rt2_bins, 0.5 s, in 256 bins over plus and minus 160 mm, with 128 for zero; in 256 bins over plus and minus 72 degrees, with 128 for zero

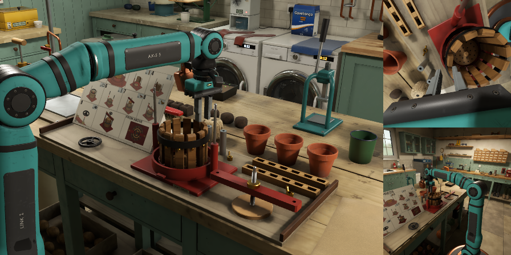R 653 90 171, -2 0 -100, -98 -17 2, 25. Camera 15 -969 660, 45 80 -39, 87 -49 0

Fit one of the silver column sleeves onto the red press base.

0 130 128 142 128 128 128 196
